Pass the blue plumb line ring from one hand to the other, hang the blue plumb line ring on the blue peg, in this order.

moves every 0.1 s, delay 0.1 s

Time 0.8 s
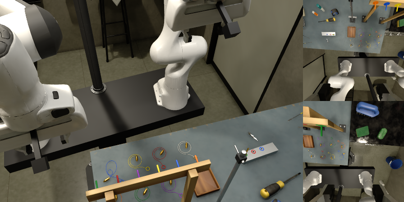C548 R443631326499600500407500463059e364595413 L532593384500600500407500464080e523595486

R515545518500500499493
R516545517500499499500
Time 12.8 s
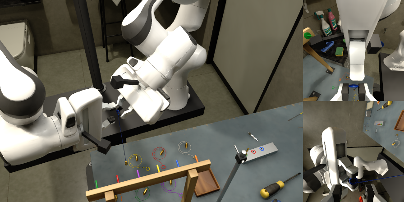C548 R471641360581517555486598490040e355595418 L477643361435558451440499580016e543598495

R476495484 L510500492502491499500
R473494482 L512499490502489498500
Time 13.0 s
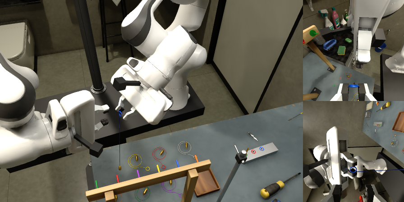C548 R468641358581517555486598490040e354595418 L478643360437559449436498577016e543598495

R472494481 L514500489503486499500
R473494482500499500500 L515499488504484499500
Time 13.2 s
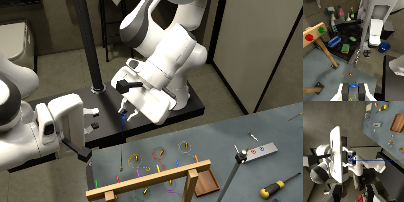C548 R462639353582517555486598490040e353595418 L481643358443561445429498570016e540598495

R476495484 L517500486504483498500
R482496488 L518499485504483498500
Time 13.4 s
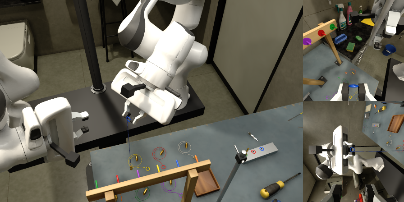C548 R456638349581517556486598490040e352595418 L485643355451563440420496560016e537597496

R488498492 L519499486503483498500
R493499495 L519499486503483498500
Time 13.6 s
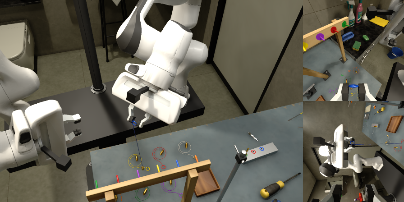C548 R452637347581517556486598490040e352595417 L489643352460566436413495549016e532597495

L518500486504482498500
L518500486504482498500
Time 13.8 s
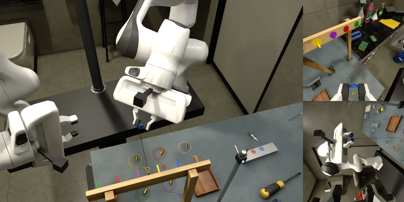C548 R451637346581517556486598490040e352595417 L493643349470568433407495537016e528596495

L518499487504483498500
L519499486504483499500
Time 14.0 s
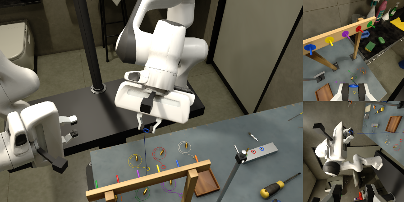C548 R451637346581517556486598490040e352595417 L497643346481571432403495523016e523596494

L519500486504482499500
L518499487503483498500
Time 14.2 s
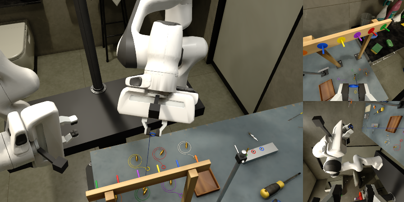C548 R451637346581517556486598490040e352595417 L502643343490574433401495509016e519596491

L517498488503484498500
L516499489503485498500
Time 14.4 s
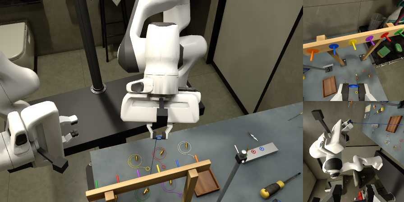C548 R451637346581517556486598490040e352595417 L507642339503576435400497492016e514596488

L514500490503487499500
L511499492502490499500
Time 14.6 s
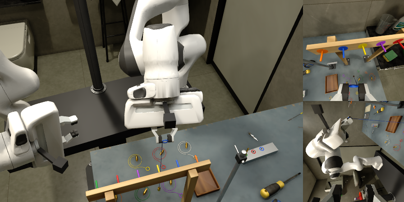C548 R451637346581517556486598490040e352595417 L509642338509577437401498484016e513596486

L509499494502492499500
L506499496501494499500
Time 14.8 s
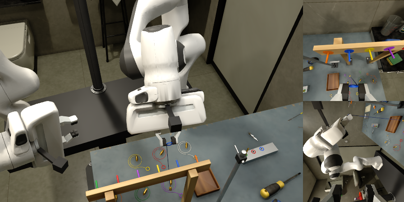C548 R451637346581517556486598490040e352595417 L512642336514578439403499477016e512596484

L504500497501496500500
L502500498
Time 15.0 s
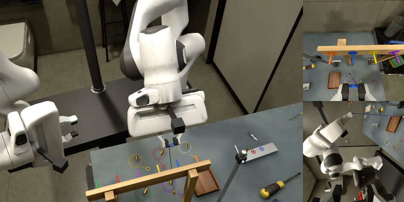C548 R451637346581517556486598490040e352595417 L513642335517579441404500473016e512596482

L501500499500499500500
hold
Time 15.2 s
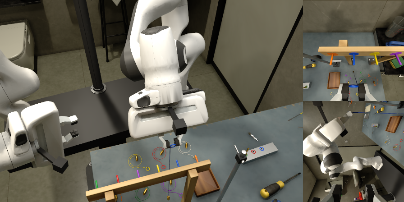C548 R451637346581517556486598490040e352595417 L514642335517579441404500471016e512596482

hold
L501501497
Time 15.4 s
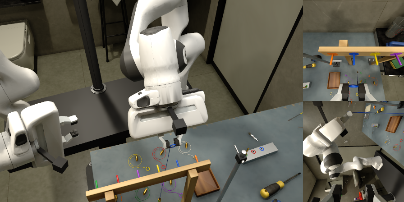C548 R451637346581517556486598490040e352595417 L513642335518579441404500471016e512596482

L501503493
L502504491
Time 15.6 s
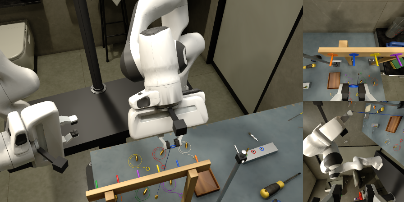C548 R451637346581517556486598490040e352595417 L514642334518579441404500471016e512596481

L502503491
L502502491
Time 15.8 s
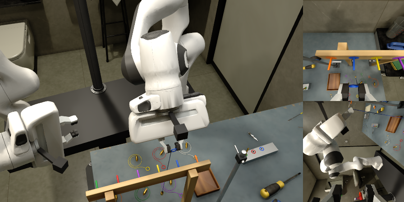C548 R451637346581517556486598490040e352595417 L514643332518579441404500471016e513596479

L502503490
L502503490
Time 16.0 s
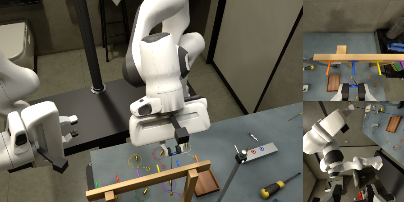C548 R451637346581517556486598490040e352595417 L515644329518579441404500471016e515596476

L503503491
L503503491
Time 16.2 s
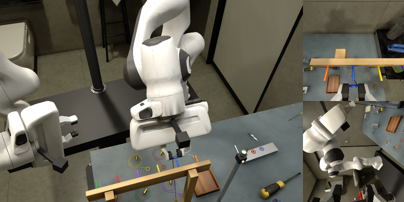C548 R451637346581517556486598490040e352595417 L515644327518579441404500471016e515596474

L502503491
L502503491
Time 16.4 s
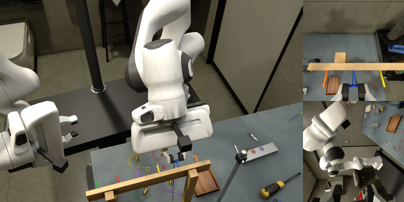C548 R451637346581517556486598490040e352595417 L516645325518579441404500471016e516596472

L502503493
hold
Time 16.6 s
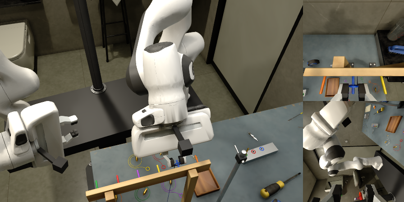C548 R451637346581517556486598490040e352595417 L517646323518579441404500471016e518596469

L500500499
hold
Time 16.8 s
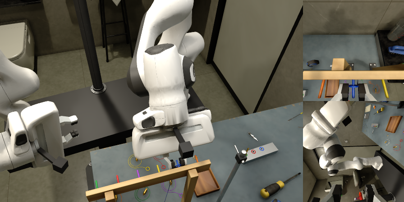C548 R451637346581517556486598490040e352595417 L517646323518579441404500471016e518596469

hold
L501500500500500500516
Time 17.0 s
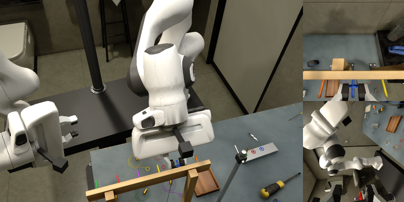C548 R451637346581517556486598490040e352595417 L517646323518579441404500471016e518596469

hold
L500500500
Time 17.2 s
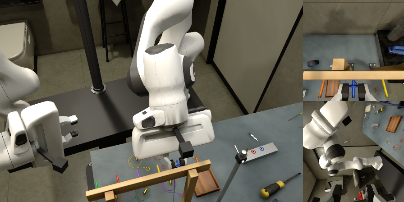C548 R451637346581517556486598490040e352595417 L517646323518579441404500471016e518596469

hold
hold
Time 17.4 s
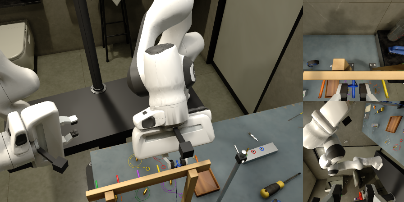C548 R451637346581517556486598490040e352595417 L517646323518579441404500471030e518596469

hold
hold
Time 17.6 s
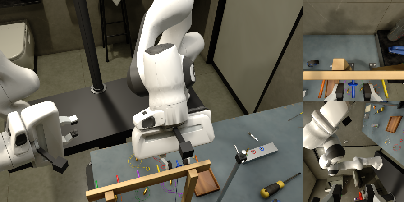C548 R451637346581517556486598490040e352595417 L517646323518579441404500471032e518596469

L499499504
L498498508
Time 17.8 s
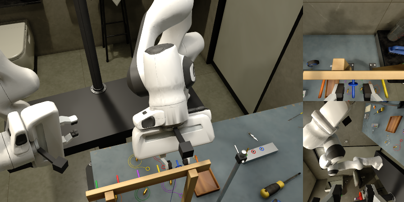C548 R451637346581517556486598490040e352595417 L517646323518579441404500471032e518596469

L495496516
L494496523
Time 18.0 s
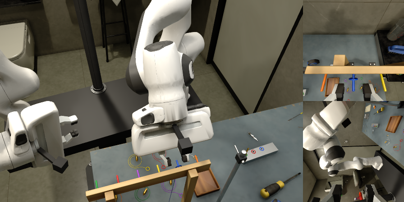C548 R451637346581517556486598490040e352595417 L516645325518579441404500471032e517596471

L491493530
L491493533
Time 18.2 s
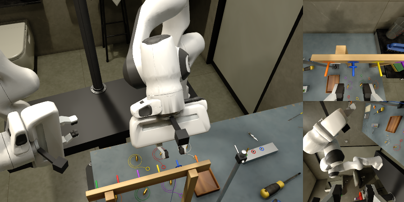C548 R451637346581517556486598490040e352595417 L514644331517579441404500471032e514596476

L491493532
L493494527
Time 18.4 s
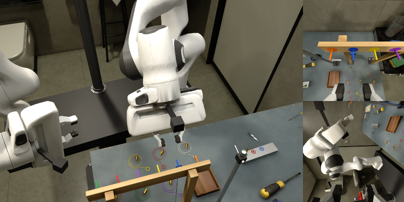C548 R451637346581517556486598490040e352595417 L512643339517578440404500472032e511597484

L495496519
L497498512
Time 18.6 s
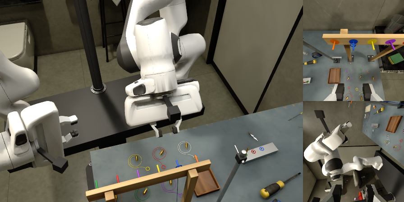C548 R451637346581517556486598490040e352595417 L510641345517578440404500472032e508598493

L498499505
hold
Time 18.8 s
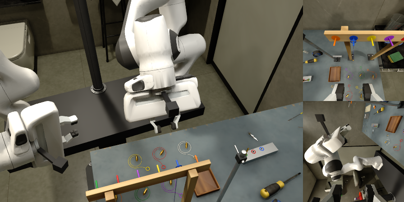C548 R451637346581517556486598490040e352595417 L510641346518578441404500471032e508598494

hold
hold
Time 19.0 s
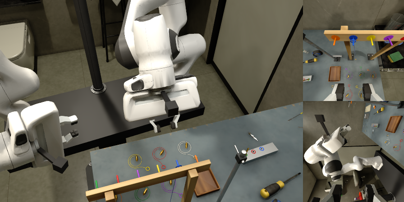C548 R451637346581517556486598490040e352595417 L510641346518579441404500471032e508599494

hold
hold
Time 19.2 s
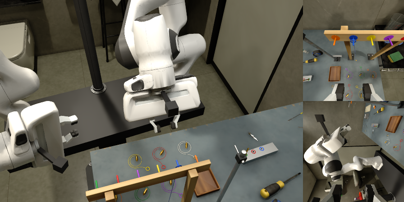C548 R451637346581517556486598490040e352595417 L510641346518579441404500471032e508599494

hold
hold
